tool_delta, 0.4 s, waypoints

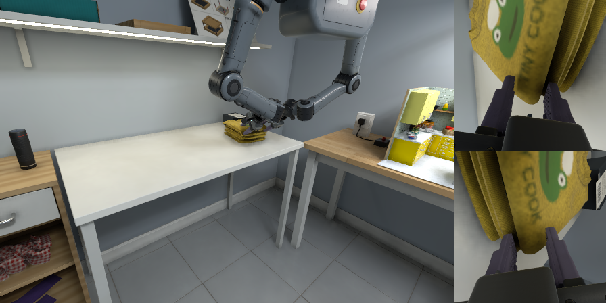R 229 328 1214, -39 64 66, -33 -77 55, 37. L 110 328 1149, -38 65 66, 32 76 -56, 37. Base. Camera 417, 2 38 93, 100 -5 0

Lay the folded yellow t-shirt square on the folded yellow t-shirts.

R499500506500500500490 L500500507500500500485 B500500500
